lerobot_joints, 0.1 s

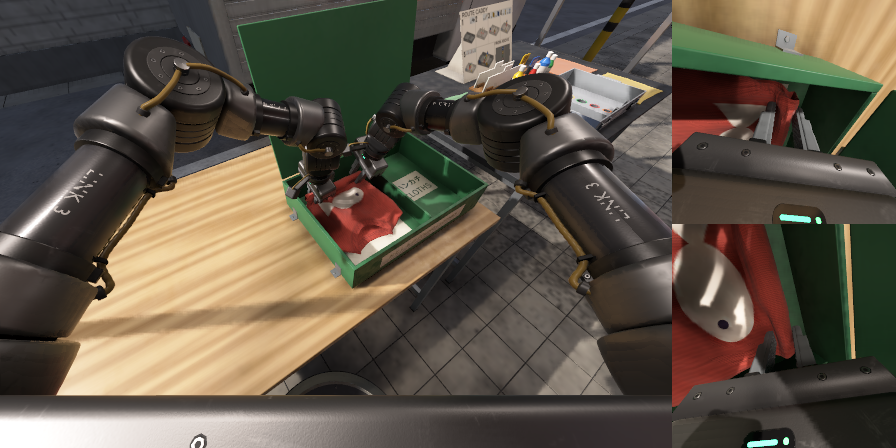R joints 94 4 -123 52 -41 21 28, 726 -63 849, 25 30 -92, 79 48 37, 24. L joints 101 -5 -126 72 -62 1 113, 641 63 847, 32 14 -94, 77 54 34, 24. Torso joints 684. Base. Head 0 52. Camera 126 0 1372, 61 0 -79, 0 -100 0
{"right_j1.pos": 94.3, "right_j2.pos": 4.0, "right_j3.pos": -122.5, "right_j4.pos": 51.9, "right_j5.pos": -41.4, "right_j6.pos": 20.5, "right_j7.pos": 28.1, "right_grip.pos": 22, "left_j1.pos": 100.7, "left_j2.pos": -5.2, "left_j3.pos": -125.8, "left_j4.pos": 71.9, "left_j5.pos": -62.3, "left_j6.pos": 1.1, "left_j7.pos": 113.4, "left_grip.pos": 22, "t1.pos": 683.6, "forward.pos": 0.0, "left.pos": 0.0, "turn_left.pos": 0.0, "pan.pos": 0.0, "tilt.pos": 52.0}

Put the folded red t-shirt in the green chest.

{"right_j1.pos": 95.6, "right_j2.pos": 4.1, "right_j3.pos": -121.6, "right_j4.pos": 52.2, "right_j5.pos": -41.8, "right_j6.pos": 20.3, "right_j7.pos": 28.6, "right_grip.pos": 22, "left_j1.pos": 102.5, "left_j2.pos": -4.9, "left_j3.pos": -125.3, "left_j4.pos": 72.4, "left_j5.pos": -63.5, "left_j6.pos": 1.3, "left_j7.pos": 113.1, "left_grip.pos": 22, "t1.pos": 683.7, "forward.pos": 0.0, "left.pos": 0.0, "turn_left.pos": 0.0, "pan.pos": -0.1, "tilt.pos": 52.0}
